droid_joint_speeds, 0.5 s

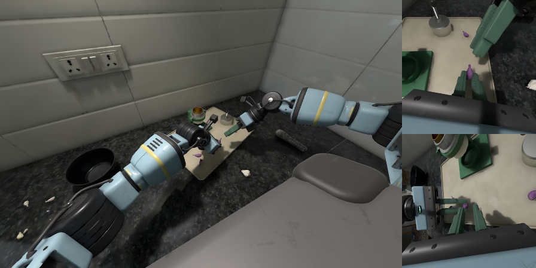R joints 93 77 -84 100 -59 49 -10, 499 -343 84, 28 63 -72, 36 -77 -53, 20. L joints 85 -17 -75 57 -119 50 -19, 501 -289 46, 17 -67 -72, -99 -11 -13, 14. Torso joints 440. Base. Head -27 45. Camera 167 -37 514, 63 -32 -71, -46 -89 0

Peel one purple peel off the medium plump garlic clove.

[-0.08, 0.00, 0.09, 0.00, -0.01, 0.01, -1.98, 0.82, -0.12, -0.03, 0.18, 0.01, -0.17, 0.09, 1.84, 1.00, 0.001, 0.000, 0.000, 0.000, 0.00, 0.00]
